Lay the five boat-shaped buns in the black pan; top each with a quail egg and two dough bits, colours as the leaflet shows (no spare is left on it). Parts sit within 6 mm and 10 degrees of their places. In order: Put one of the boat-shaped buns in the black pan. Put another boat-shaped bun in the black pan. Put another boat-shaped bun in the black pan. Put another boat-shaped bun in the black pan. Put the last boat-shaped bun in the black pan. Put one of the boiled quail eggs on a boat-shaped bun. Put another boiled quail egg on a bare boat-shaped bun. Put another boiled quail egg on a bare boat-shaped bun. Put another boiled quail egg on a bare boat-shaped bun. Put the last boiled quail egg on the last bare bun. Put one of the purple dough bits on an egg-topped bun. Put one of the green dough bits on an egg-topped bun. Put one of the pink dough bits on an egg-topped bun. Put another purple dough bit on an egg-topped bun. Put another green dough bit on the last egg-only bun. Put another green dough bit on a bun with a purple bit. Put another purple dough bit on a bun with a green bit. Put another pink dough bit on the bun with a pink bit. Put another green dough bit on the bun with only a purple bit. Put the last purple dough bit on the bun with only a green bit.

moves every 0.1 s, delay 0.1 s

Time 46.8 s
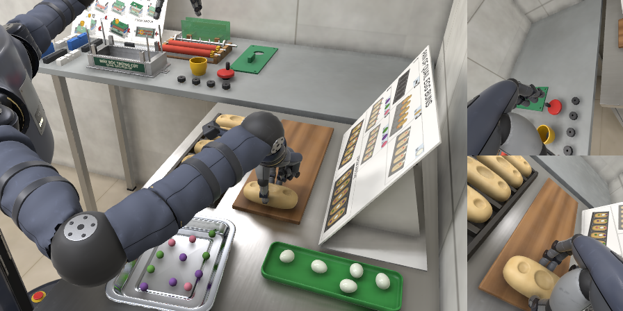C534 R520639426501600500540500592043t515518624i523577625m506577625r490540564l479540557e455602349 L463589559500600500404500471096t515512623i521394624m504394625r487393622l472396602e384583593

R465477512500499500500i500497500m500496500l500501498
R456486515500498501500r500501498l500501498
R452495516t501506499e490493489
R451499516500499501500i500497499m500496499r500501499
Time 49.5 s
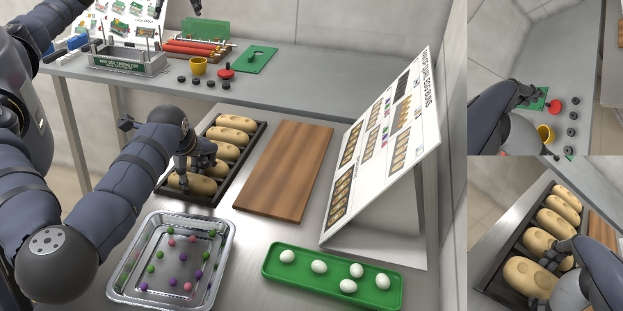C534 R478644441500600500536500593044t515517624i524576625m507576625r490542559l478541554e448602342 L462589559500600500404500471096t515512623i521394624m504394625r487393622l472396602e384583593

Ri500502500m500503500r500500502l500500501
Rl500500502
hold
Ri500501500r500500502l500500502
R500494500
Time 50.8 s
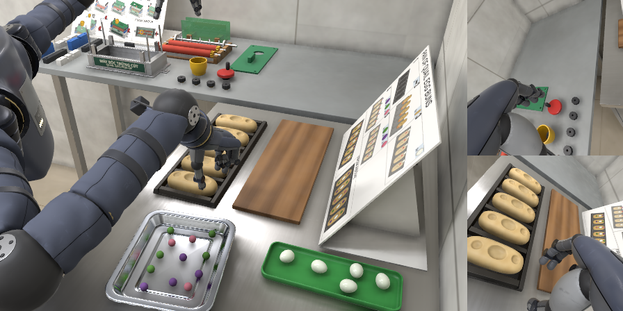C534 R492630423500600501558499581050t515514624i524579625m507580625r490541565l479540559e439598336 L462589559500600500404500471096t515512623i521394624m504394625r487393622l472396602e384583593

R534500461500515500500
R535500463500515500500
R537500464499514499500
R539500466499514499500
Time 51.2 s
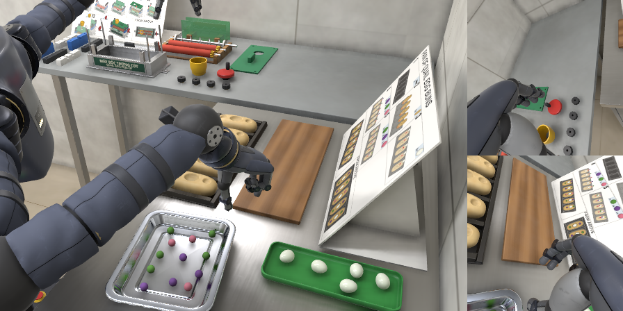C534 R507630405500600501575500566050t515514624i524579625m507580625r490540566l478539560e435598333 L462589559500600500404500471096t515512623i521394624m504394625r487393622l472396602e384583593

R540500469500515499500
R541500471501515498500e509498505 Le500500500
R543500473502515496500
R545499475502515495500
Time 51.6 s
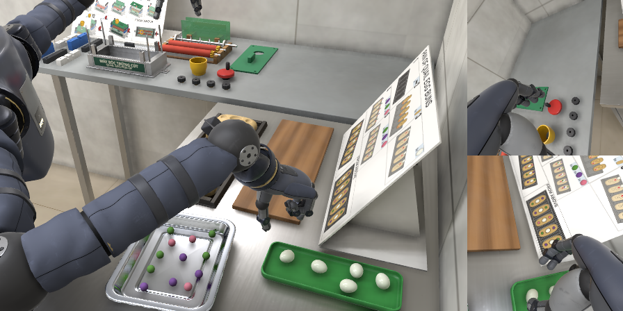C534 R525630391502600502588498548050t515514624i524579625m507580625r490540566l478539560e437598335 L462589559500600500404500471096t515512623i521394624m504394625r487393622l472396602e384583593

R545501477501515495500
R546501479501515495500
R546501480501515494500
R545504481501514494500
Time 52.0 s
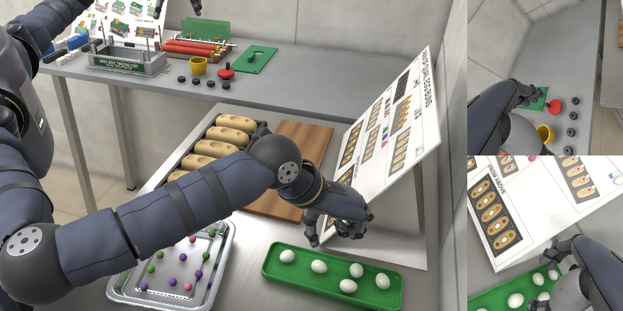C534 R545630381509600503596491526050t516514624i524579625m507580625r490540566l478539560e445599339 L462589559500600500404500471096t515512623i521394624m504394625r487393622l472396602e384583593

R542507482500514494500
R534510486500512495500e517501515
R521514492500509496500
R510512497500505497500
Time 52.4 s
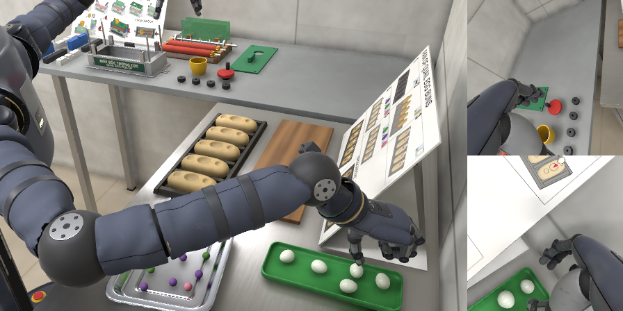C534 R561634373516599502598484508050t516514624i524579625m507580625r490540566l478539560e453600347 L463589559500600500404500471096t515512623i521394624m504394625r487393622l472396602e384583593

R503506500
hold
hold
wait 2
Rt499508500i500492500m500491500
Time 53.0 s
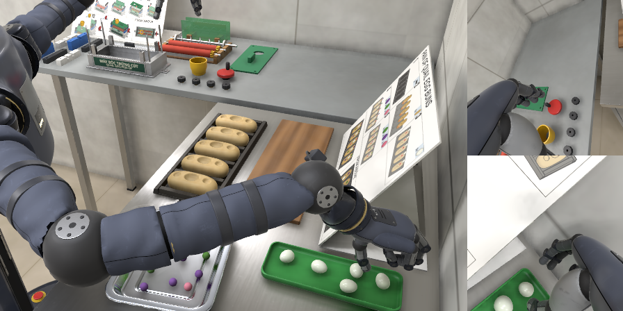C534 R563636373518598501598482505050t516514624i524579625m507580625r490540566l478539560e454601347 L462589559500600500404500471096t515512623i521394624m504394625r487393622l472396602e384583593

R500500500t500502500i500499500m500499500
Rt500506499i499497500m500497499r500500498l501501498
Rt500504500i500495500m500495500r500500501l501500500
R500500500500501500500i500495500m500495500r500500501
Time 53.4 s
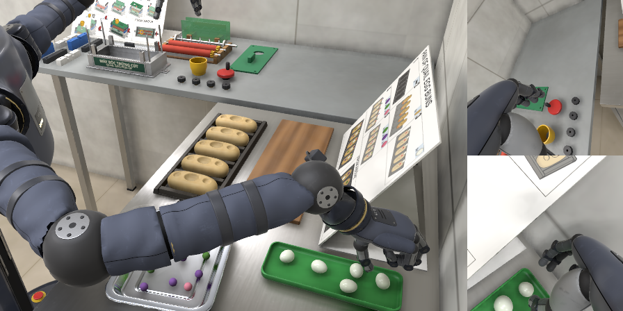C534 R563636373518598501598482505042t515519624i524576625m507576625r490540565l479539559e454601347 L462589559500600500404500471096t515512623i521394624m504394625r487393622l472396602e384583593

Ri500496500m500496500l500500501
Rt500503500i500496500m500496500
Rt499500500i499500500m500499500
Rt500505499i500498499m500497499r500500498l500500499
